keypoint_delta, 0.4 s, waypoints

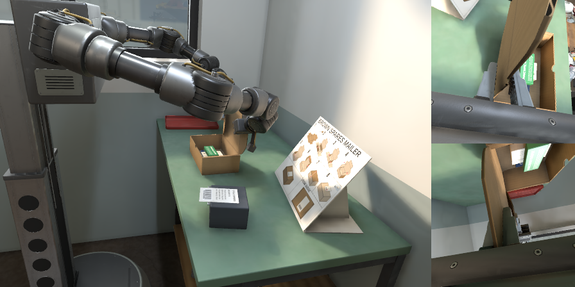R 120 390 1069, -23 53 81, -96 0 -28, 3. L 69 387 1238, 21 64 -74, -96 0 -28, 20. Base. Camera 1407, 2 38 92, 100 -6 0

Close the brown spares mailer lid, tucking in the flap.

R499500501496500500504500502 L499500496505501502496500499 B500500500
